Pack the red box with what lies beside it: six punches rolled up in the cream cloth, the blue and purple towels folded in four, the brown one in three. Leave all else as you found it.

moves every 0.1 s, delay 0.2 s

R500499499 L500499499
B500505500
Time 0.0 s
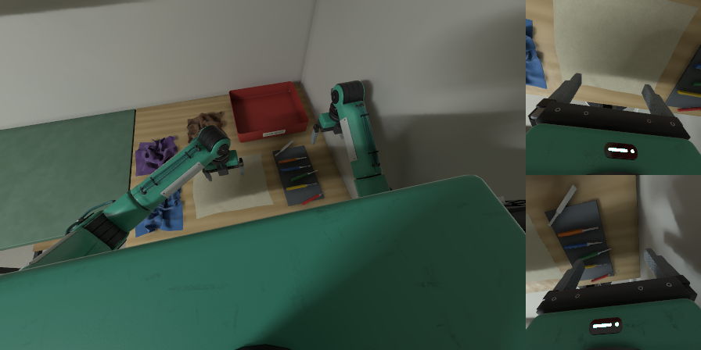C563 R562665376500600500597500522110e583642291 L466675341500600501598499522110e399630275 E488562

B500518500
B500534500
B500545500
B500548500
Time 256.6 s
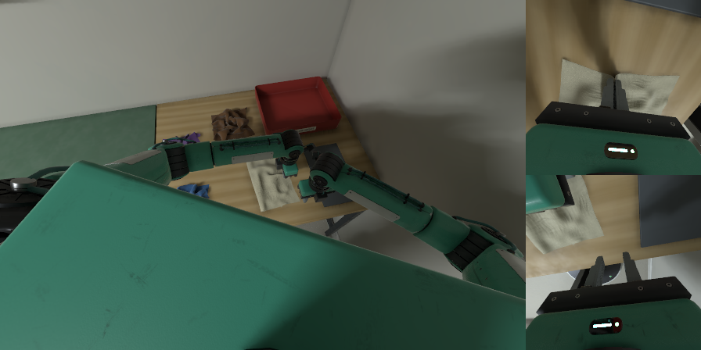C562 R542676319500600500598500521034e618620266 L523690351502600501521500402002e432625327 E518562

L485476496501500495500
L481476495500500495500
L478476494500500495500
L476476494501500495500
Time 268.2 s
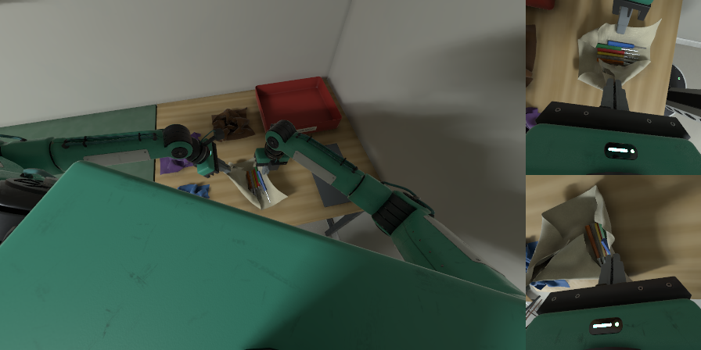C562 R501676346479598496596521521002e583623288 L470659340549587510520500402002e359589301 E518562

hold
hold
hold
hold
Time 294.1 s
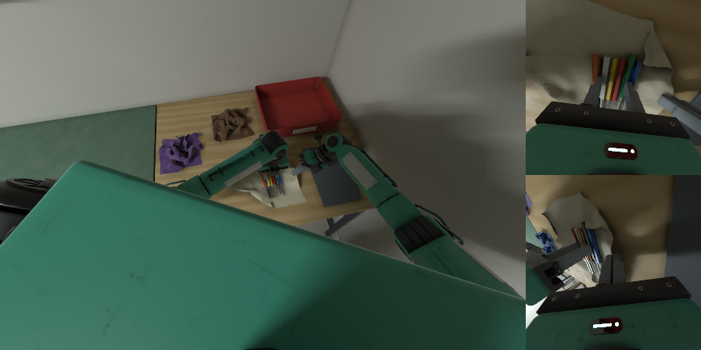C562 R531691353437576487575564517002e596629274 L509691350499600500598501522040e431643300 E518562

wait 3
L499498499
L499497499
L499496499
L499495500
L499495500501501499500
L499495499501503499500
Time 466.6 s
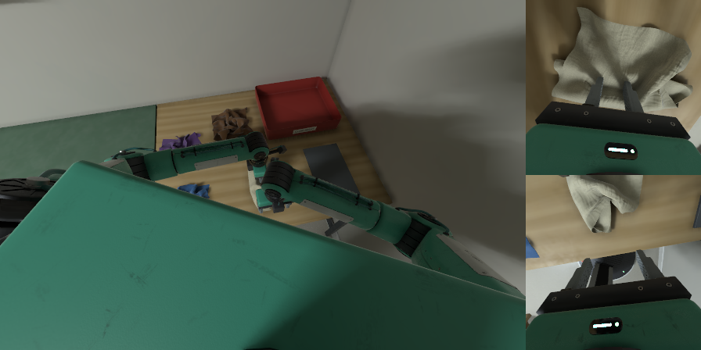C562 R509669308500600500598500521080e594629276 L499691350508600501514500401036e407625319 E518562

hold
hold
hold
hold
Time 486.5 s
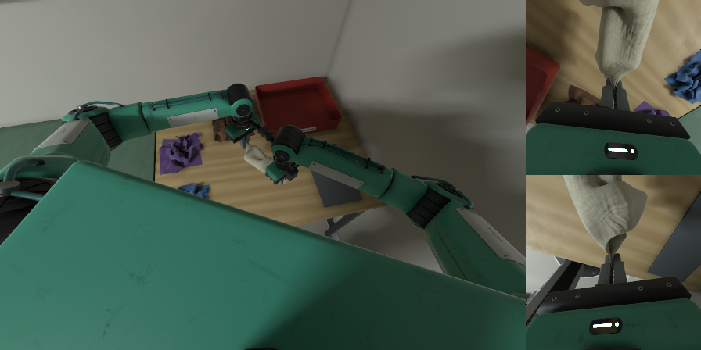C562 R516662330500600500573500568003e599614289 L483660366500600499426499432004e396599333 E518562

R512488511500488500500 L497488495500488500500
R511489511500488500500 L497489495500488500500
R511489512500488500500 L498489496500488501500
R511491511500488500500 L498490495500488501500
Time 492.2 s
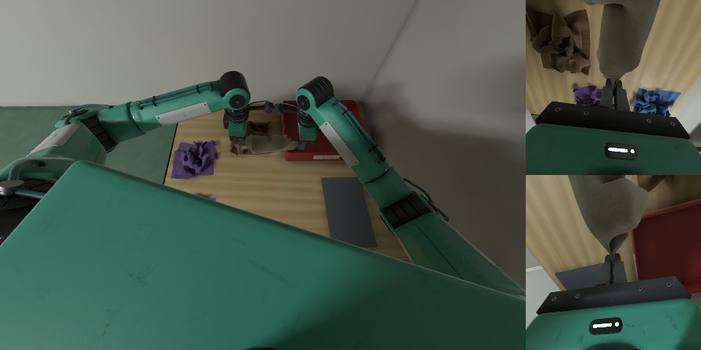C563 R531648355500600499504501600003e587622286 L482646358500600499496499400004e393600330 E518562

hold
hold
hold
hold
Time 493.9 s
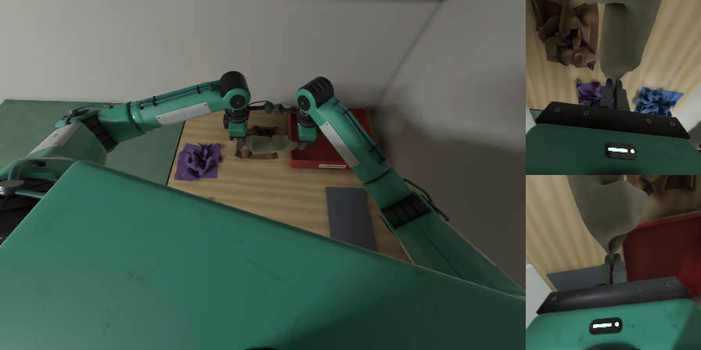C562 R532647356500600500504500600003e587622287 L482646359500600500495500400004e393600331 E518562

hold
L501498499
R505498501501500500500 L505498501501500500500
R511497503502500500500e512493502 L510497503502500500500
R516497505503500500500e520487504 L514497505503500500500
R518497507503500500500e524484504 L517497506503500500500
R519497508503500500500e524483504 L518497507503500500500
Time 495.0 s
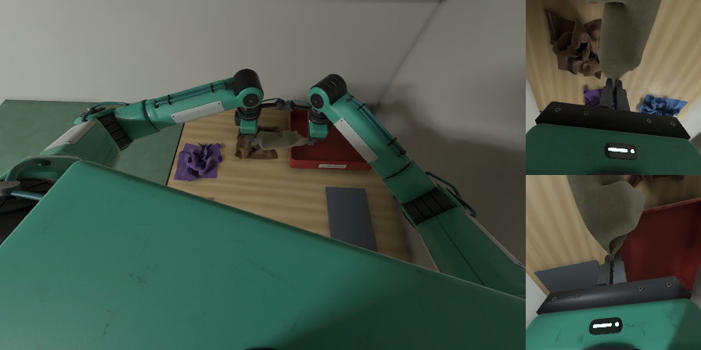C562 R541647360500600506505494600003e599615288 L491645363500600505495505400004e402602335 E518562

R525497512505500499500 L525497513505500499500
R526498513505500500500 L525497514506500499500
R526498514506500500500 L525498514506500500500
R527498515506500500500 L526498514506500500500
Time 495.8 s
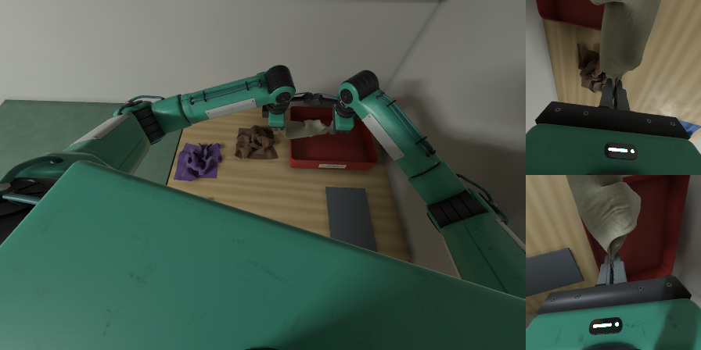C562 R562646373501598520505480598003e609611284 L512645376501598520495520402004e422603342 E518562

R524498517506500499500e502500498 L523499516506500499500
R522498516506500499500e500501499 L522499517506500499500
R521499515505500499500 L521498517506500500500
R520499515505500500500 L519498515505500500500
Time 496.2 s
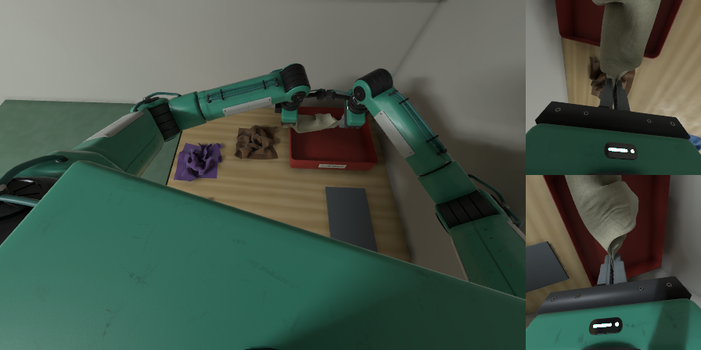C562 R572646381501596528504472596003e612610283 L522645383501596528495528404004e431602344 E518562

R521498515505500500500 L519499514505500499500
R521498513505500499500 L518499513505500499500
R521498512505500499500 L517498512505500500500
R521498511505500500500 L517498511504500500500
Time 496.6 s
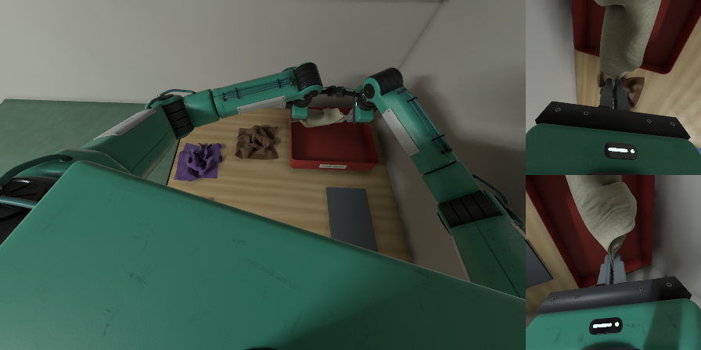C562 R580647387501594534504466594003e614609282 L531645390502594534496534406004e441601345 E518562

R520498510504501500500 L515498510504500500500
R518498507504501499500 L513498507504500500500
R516497505 L511498505
R513498502 L507498502502500500500
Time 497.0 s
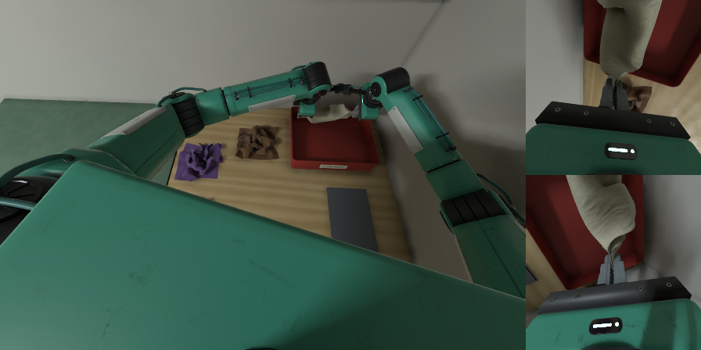C563 R586647393501592539504461592003e615608282 L538646395502592539496539408004e449600345 E518562

R510497499502500500500
hold
R510497497501501500500
hold
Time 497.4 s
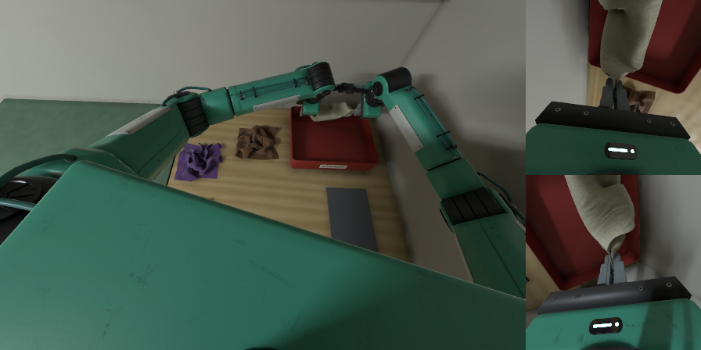C563 R588648395502591541503459591003e615608283 L540646397502591542496542409004e451599345 E518562

hold
L504497497
L505497496
L505497495
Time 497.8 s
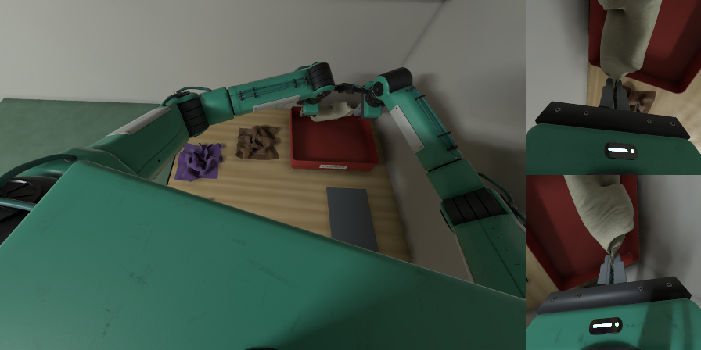C563 R589648395501591542503458591003e616608282 L541646397502591542496542409004e452599344 E518562

L504497495
hold
hold
L503497497
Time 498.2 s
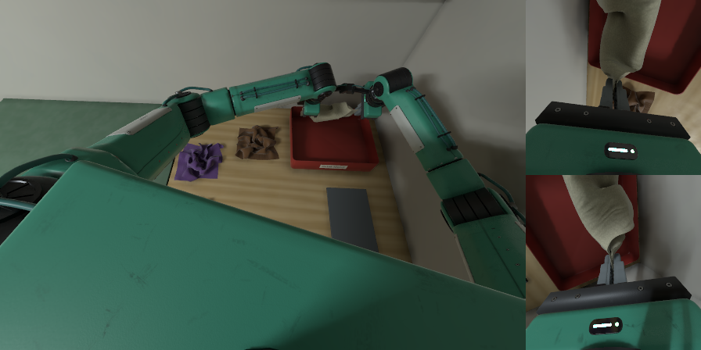C563 R589647395501591542503458591003e616608282 L541646397502591542496542409004e452599344 E518562

hold
hold
hold
hold
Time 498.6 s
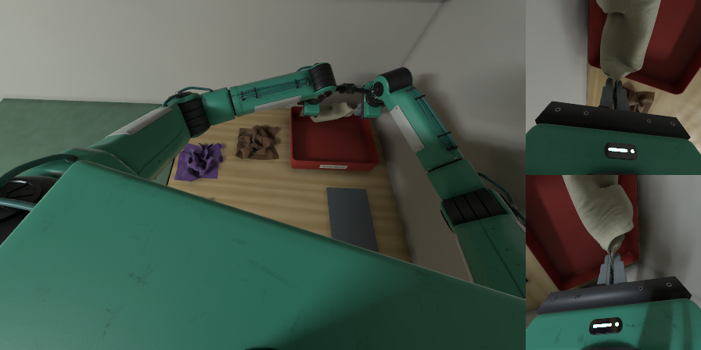C563 R589647395501591542503458591003e616608282 L541646397502591542496542409004e453599344 E518562

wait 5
R509498496e489508502
Re479518501
Re470523502
Re468521503
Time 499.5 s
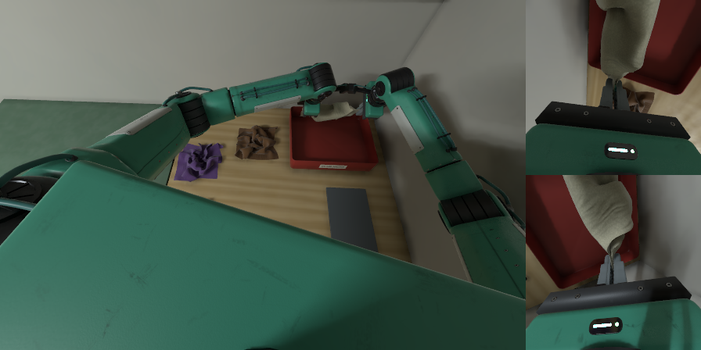C562 R590647395502591542504458591003e614609283 L541646397502591542496542409004e451599345 E518562

Re468518503
Re468517503
Re466515504
Re465512505
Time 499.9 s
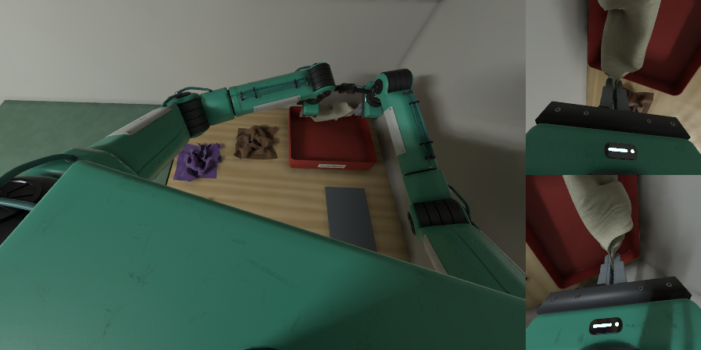C562 R589648396501591542504458591003e601619282 L540646398502591542496542409004e450599345 E518562

Re470508505
hold
hold
hold
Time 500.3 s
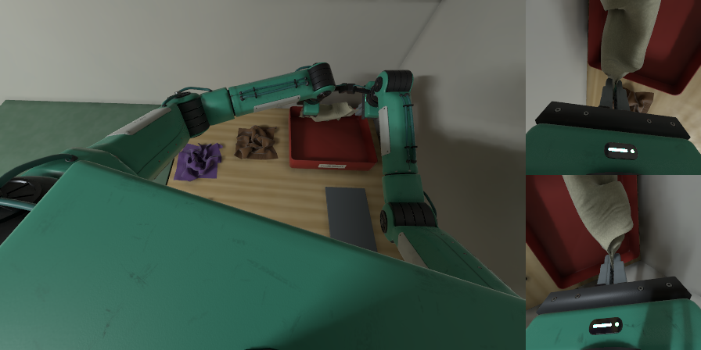C562 R589648396502591542504458591003e587625284 L540646398502591542496542409004e450599346 E518562

hold
hold
hold
hold
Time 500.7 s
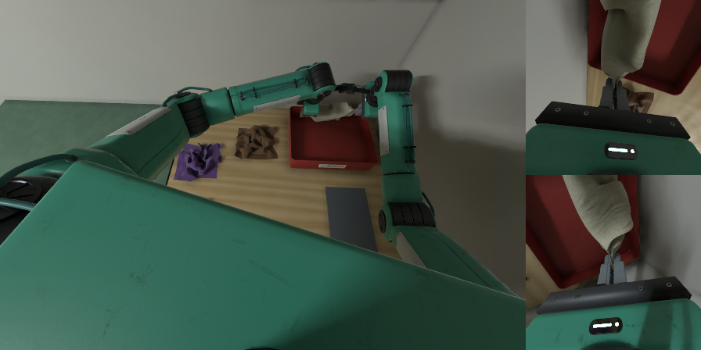C562 R589647396502591542504458591003e586625284 L540646398502591542496542409004e450599345 E518562

hold
hold
hold
hold
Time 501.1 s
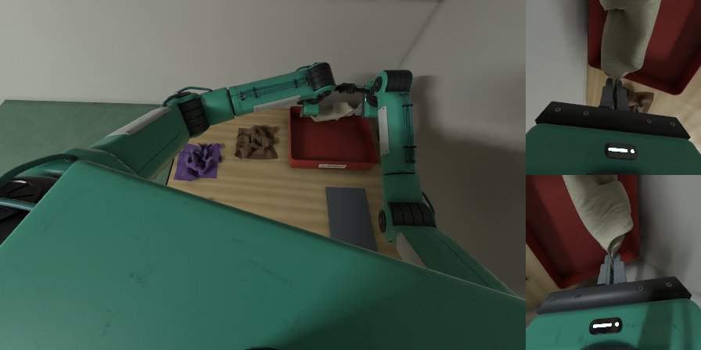C562 R589647396502591542504458591003e586625284 L540646398502591542496542409004e450599345 E518562

hold
hold
hold
hold
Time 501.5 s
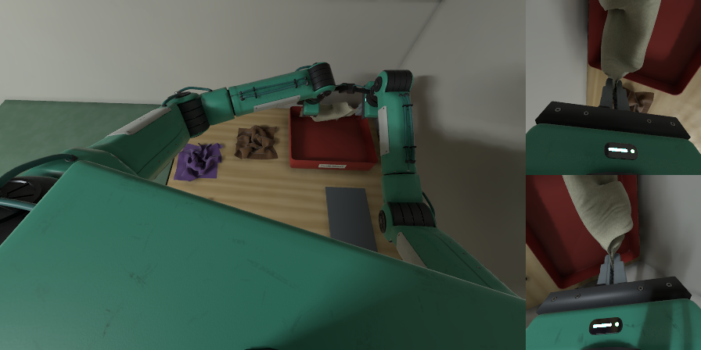C562 R589647396502591542504458591003e586625284 L540646398502591542496542409004e450599345 E518562

hold
hold
R500497500497500500500 L499496500497500500500
R500495501493500500500 L499494502493500500500
R500492503490500500500 L500492503490500500500
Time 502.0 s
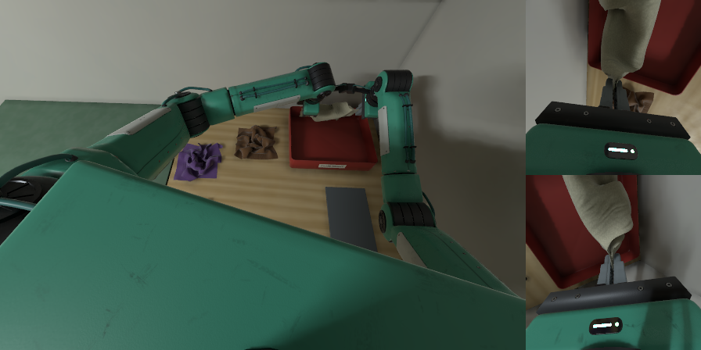C562 R589647396502591542504458591003e586625284 L540646398502591542496542409004e450599345 E518562

R500491504488500500500 L500491504488500500500
R500490504487500501500 L499490505487500500500
R500490503486500501500 L499490505486499501500
R500490503486500500500 L499491504486499501500
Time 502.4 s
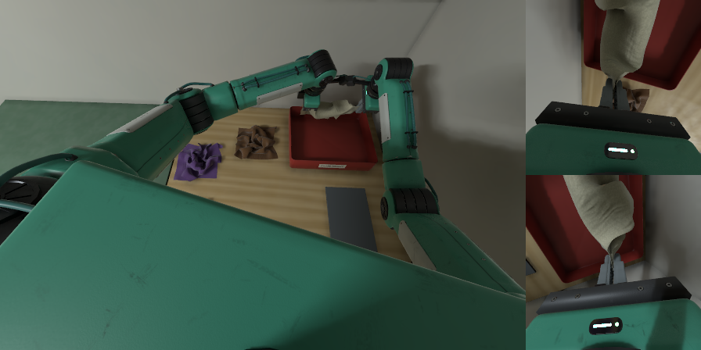C562 R589646397502596529504471596003e586617291 L540644399502596529495529404004e453597346 E518562

R501490503487500500500 L500491504487500500500
R500492502489500501500 L499491503489500500500
R500493501491500500500 L499493502491500500500
R500494499495500500500 L499495500495500500500
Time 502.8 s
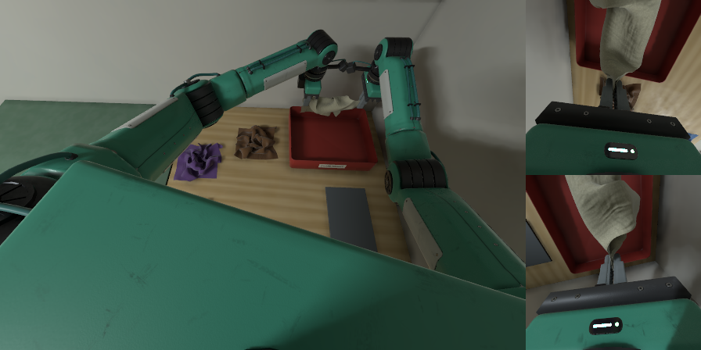C562 R589643400501600509504491600003e584603302 L540641402501600509496509400004e460592347 E518562

hold
L499497498
R500498498
hold
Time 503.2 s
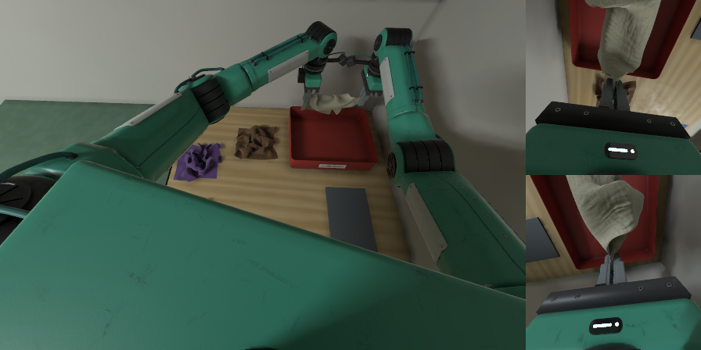C562 R589641400500600500504500600003e582595307 L540639403500600500496500400004e464589347 E518562

hold
R500499498 L499500498
R500504498e497500504 L499505498e504502501
R500512497e497508504 L499512498e504510501
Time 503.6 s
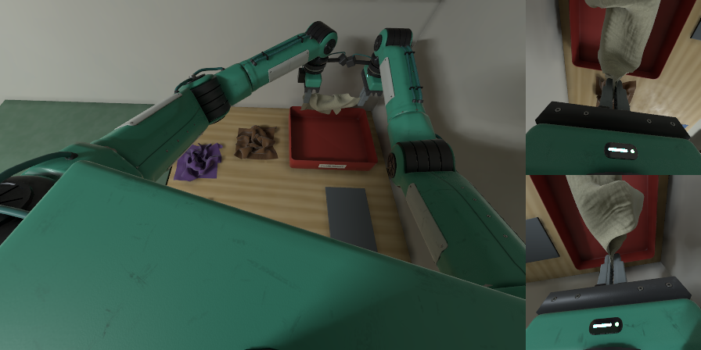C562 R589641400500600500504500600003e582595307 L540639403500600501496501400004e464589348 E518562

R499520497e498513503 L498518499e505517500
R500522499e499513503 L499522499e505519499
R500522498e499514504 L499522499e505519499
R500519497e499514503 L499519498e505519499
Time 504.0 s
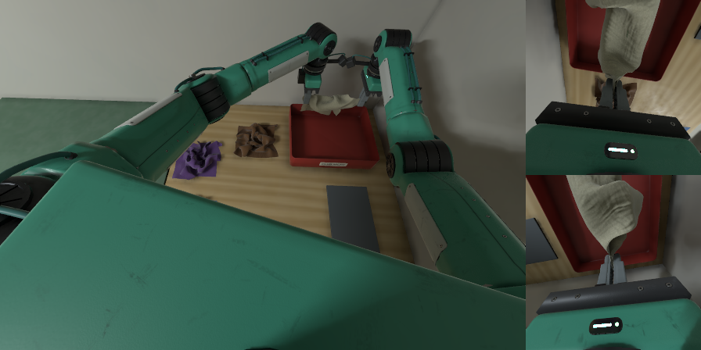C562 R589642400500600500504500600003e582597307 L540640403500600501496501400004e464590348 E518562

R500516497e499512504 L499515498e505517500
R500516498e499512504 L499516498e505517500
R500517498e499513504 L499517499e505518500
R500517498e499514504 L499518499e505518500
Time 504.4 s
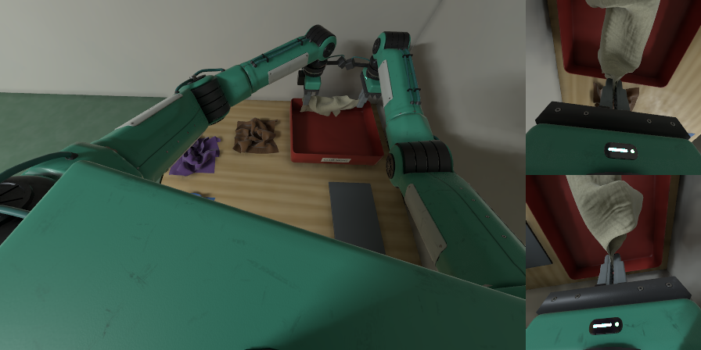C562 R589643400500600500504499600003e582596307 L540641403500600500496501400004e464589347 E518562

R500517498e499513504 L499517499e505518500
R499517498e499513504 L499517498e504518500
R499518498e499514504 L499518498e505519500
R500516498e499514504 L499516499e504518500
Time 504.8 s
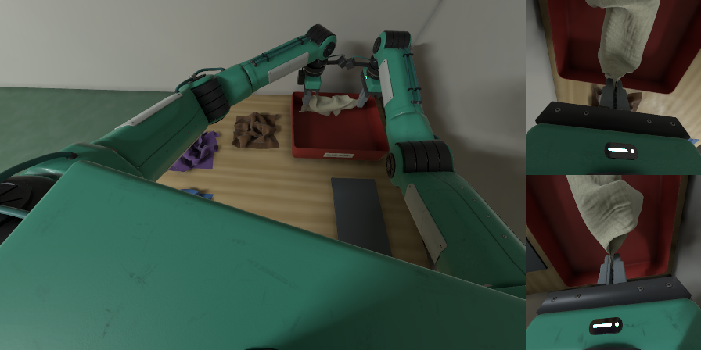C562 R590643400500600500504500600003e582596307 L540641403500600501496501400004e464589348 E518562

R500511498e499512504 L499511499e504515501
R500503498 Le504507500
L499498498
hold
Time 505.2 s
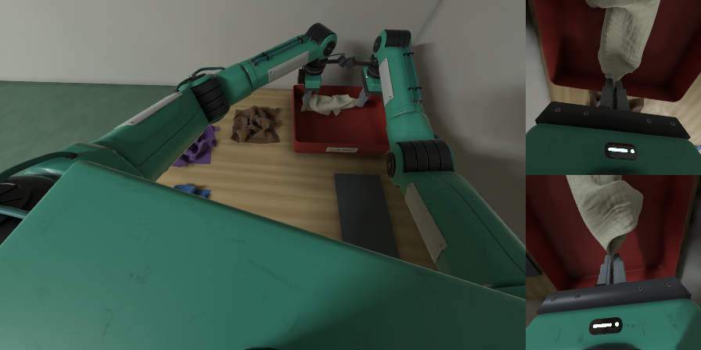C562 R589642401500600500504500600003e582595307 L540640403500600501496501400004e464589348 E518562

hold
hold
hold
hold
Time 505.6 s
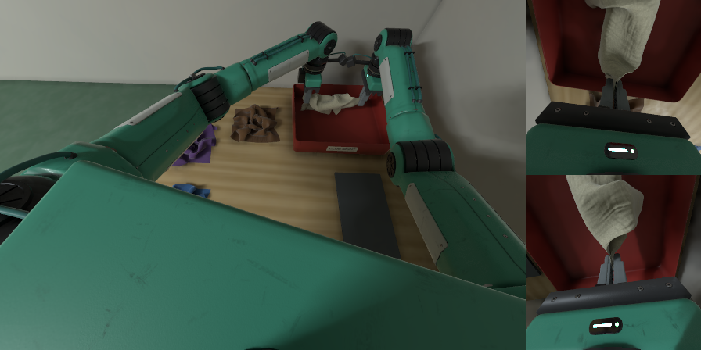C562 R590641401500600501505499600003e582595307 L540639403500600501496501400004e464589348 E518562

hold
hold
hold
hold
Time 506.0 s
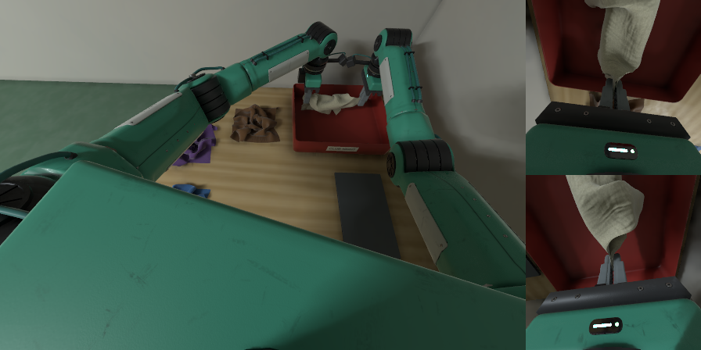C562 R590641401500600501504499600003e582595307 L540639403500600501496501400004e464589348 E518562

hold
hold
R500499499 L499499499
R500500500 L499500501
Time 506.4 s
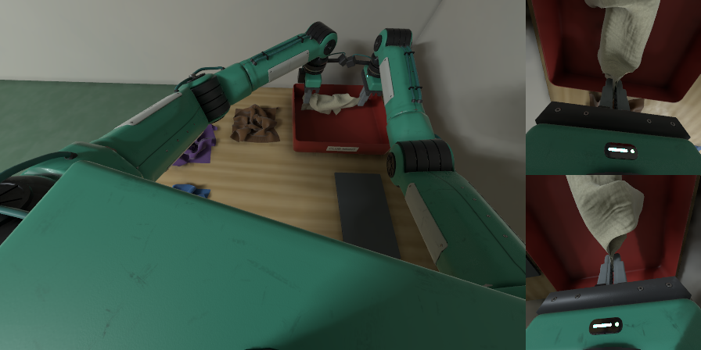C562 R590641401500600501504499600003e582595307 L540639403500600501496501400004e464589348 E518562

R500501501 L499501502
R500502502501500500500 L499502503501500500500
R500503503503500500500 L499502503503500500500
R500503504504500499500 L499503504504500500500
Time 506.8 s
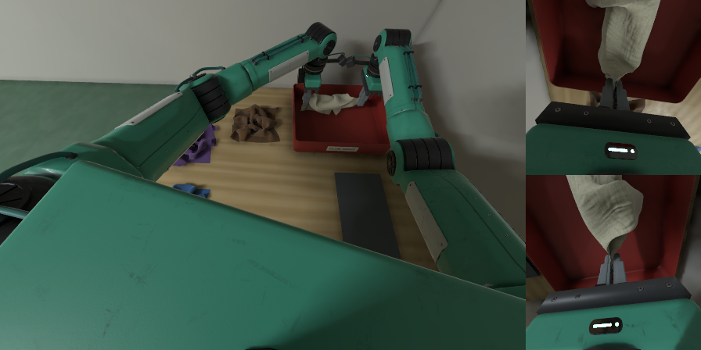C562 R590642401500600500505500600003e582594308 L540640404500600500496500400004e464589348 E518562

R500503505505500499500 L499503505505500500500
R500503506506500500500 L500504506506500499500
R500504507506500500500 L500504507506500499500
R501504508506500499500 L499504508506500500500
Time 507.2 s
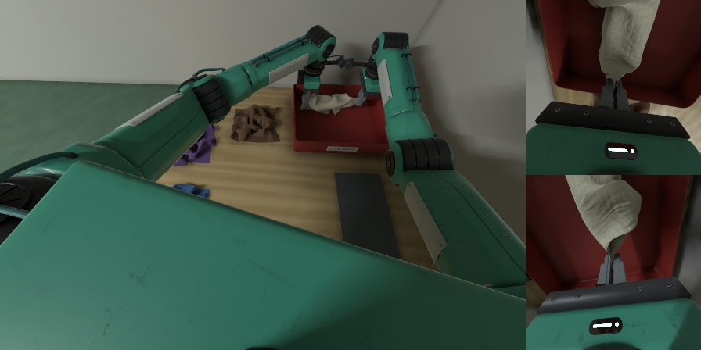C562 R590644404501600506505494600003e581595308 L540642406500600506495506400004e464589348 E518562

R500504509507500499500 L499504509506500500500
R500504509507500500500 L500504509507500499500
R501504509507500500500 L499505510507500500500
R501504510507500499500 L499505510507500500500
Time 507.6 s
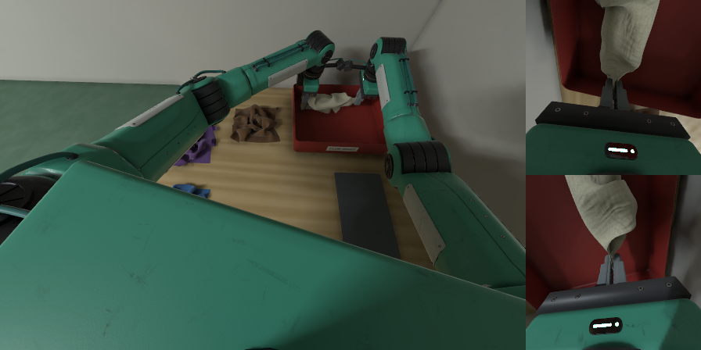C562 R590647408501599515505485599003e581597307 L541645410501599514496514401004e464590347 E518562

R500504510507500499500 L500504510507500499500
R500504509506500499500 L499503510506500499500
R500504509506500500500 L499503510506500500500
R500503509506499500500 L500503509506500500500
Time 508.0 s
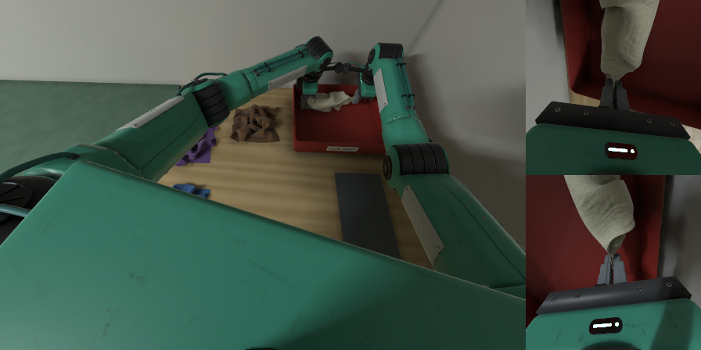C562 R590650413502597524505476597003e581597306 L541648415501597524495524403004e464591347 E518562

R500503507506499500500 L500503508506500500500
R500502507506500499500 L499503507506500500500
R500502506505501499500 L499502506505500499500
R500501505505500500500 L499502505504500499500
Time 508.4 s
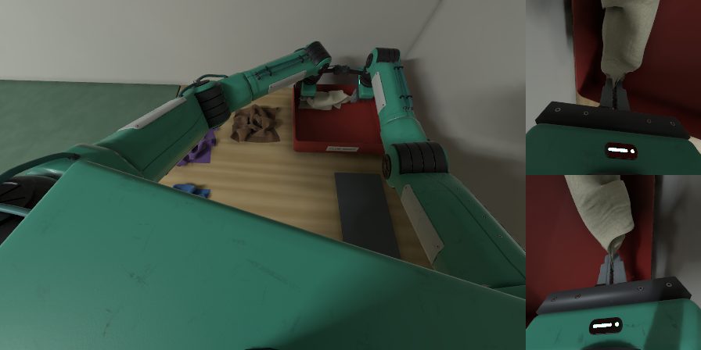C562 R590652418501595532504468595003e580597307 L541650420501595532495532405004e464592346 E518562

R500501503504500500500 L499502504504500500500
R501501502503500500500 L500501502503500500500
L500499501
hold
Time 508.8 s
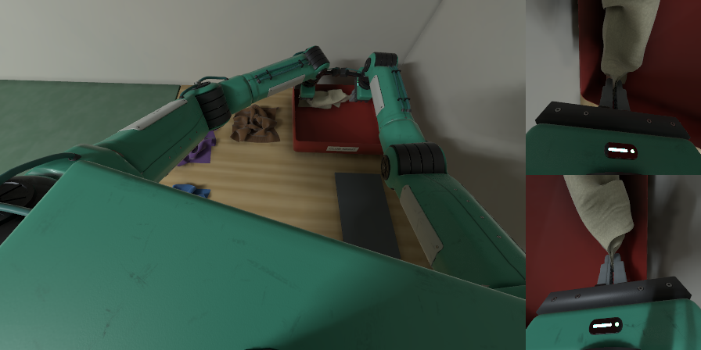C562 R590654421502593538504462592003e580597307 L541652422502593538495538408004e465593346 E518562

hold
hold
R500499498501500499500 L499499499501500500500
R500500499 L499500500
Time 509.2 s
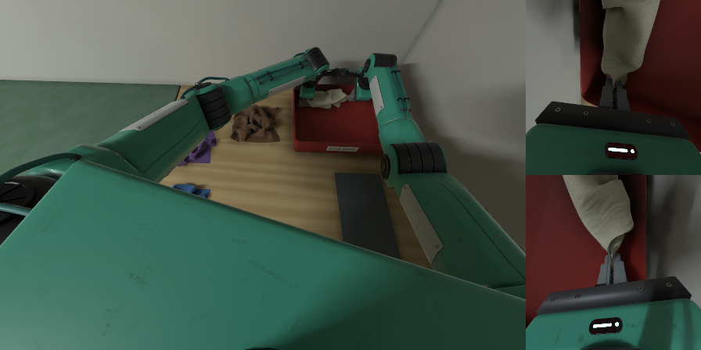C562 R590654422502592539504461592003e579597307 L541653423502592539495539408004e465593346 E518562

R499500500502500500500 L499501500502499500500
R499500500 L499500501
R500502500502500500500 L499501501502500500500
R500501501502500500500 L500501501
